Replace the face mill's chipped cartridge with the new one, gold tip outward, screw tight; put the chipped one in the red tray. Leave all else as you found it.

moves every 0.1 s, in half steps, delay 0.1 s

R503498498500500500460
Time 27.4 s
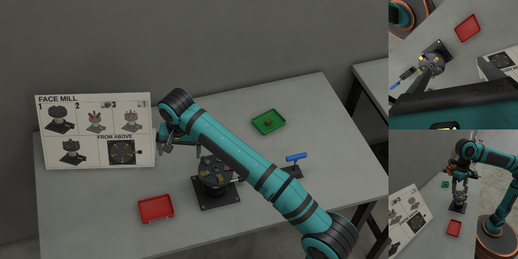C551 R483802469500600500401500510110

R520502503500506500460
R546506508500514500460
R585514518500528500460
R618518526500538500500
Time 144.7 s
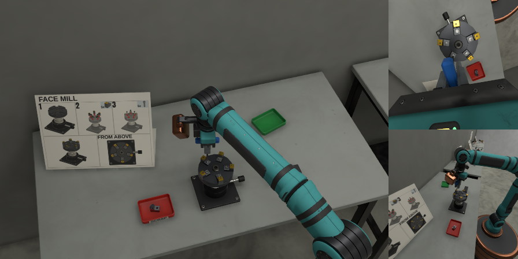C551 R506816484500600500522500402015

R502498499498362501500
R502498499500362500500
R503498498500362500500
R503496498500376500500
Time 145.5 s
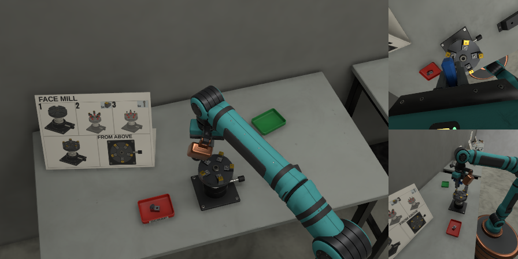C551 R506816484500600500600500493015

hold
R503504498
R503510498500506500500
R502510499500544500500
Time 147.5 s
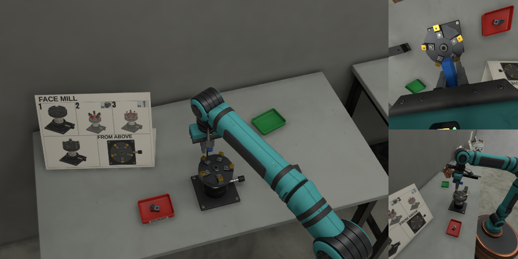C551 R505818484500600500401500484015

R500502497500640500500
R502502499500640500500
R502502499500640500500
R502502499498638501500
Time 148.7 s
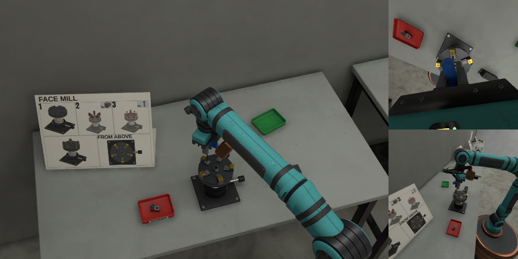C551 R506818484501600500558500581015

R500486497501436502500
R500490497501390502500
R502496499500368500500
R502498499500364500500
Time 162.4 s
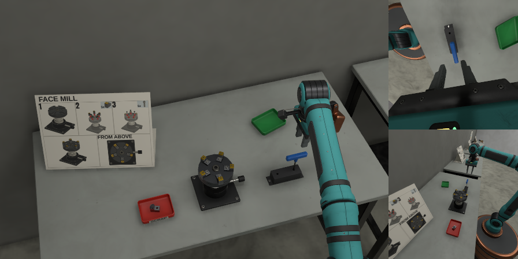C551 R587817493500600500474500597036

hold
hold
hold
hold
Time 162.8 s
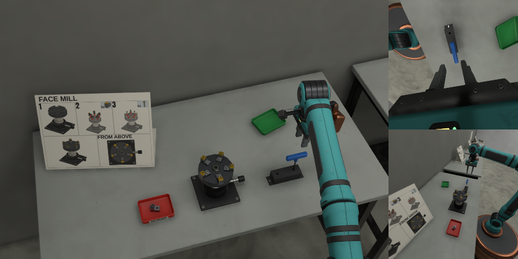C551 R587817493500600500474500597036

hold
hold
hold
hold
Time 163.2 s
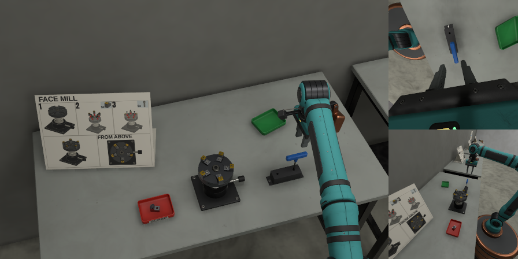C551 R587817493500600500474500597036

done
